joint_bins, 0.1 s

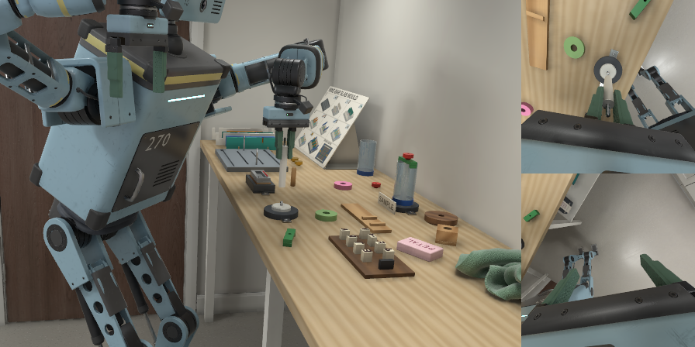R joints 31 114 31 115 -51 109 -142, 307 -396 360, 0 0 -100, 0 -100 0, 110. L joints 137 34 -100 122 -73 83 38, 386 112 165, 1 0 -100, -74 -67 -1, 17. Torso joints 425. Base. Camera 906 -1196 461, -39 89 -24, 91 42 5

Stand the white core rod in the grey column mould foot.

128 128 128 128 128 128 128 255 125 128 126 129 124 126 129 30 128 128 128 128
